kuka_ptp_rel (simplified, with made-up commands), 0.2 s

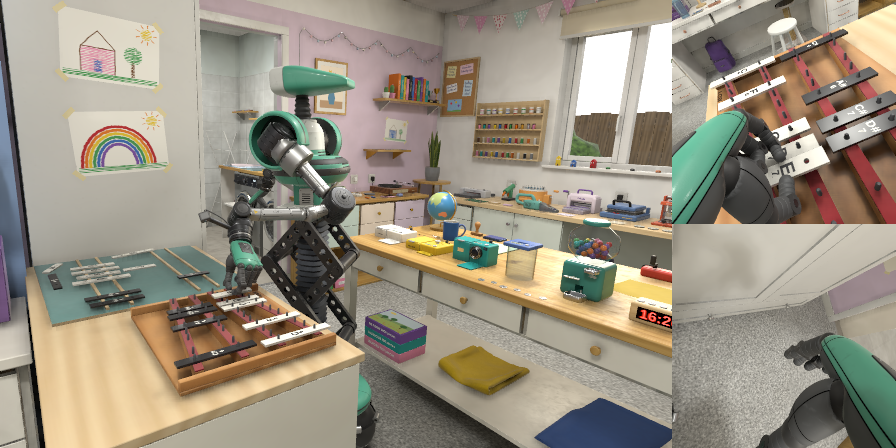R joints -15 8 0 139 0 -98 0, 316 -242 64, -24 -14 -96, 97 1 -24, 96, tips 15 -12 123, 21 106 124, 4 106 125, -13 107 122, -28 104 102. L joints -48 -2 63 125 3 -82 104, -39 624 49, 16 28 -95, 82 -57 -3, 8, tips 17 -31 107, 18 -62 109, 6 -45 62, -10 -42 56, -22 -42 51. Torso joints 321. Base. Camera -570 1511 442, 28 -94 -20, -96 -29 3

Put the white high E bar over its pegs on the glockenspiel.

R: PTP_REL {A1 0.02, A2 -0.01, A3 -0.16, A4 0.05, A5 -0.15, A6 -0.06, A7 0.07}
L: PTP_REL {A1 0.30, A2 0.05, A3 -0.33, A4 -0.70, A5 -0.38, A6 0.50, A7 0.10}
L: GRIP(0.0)
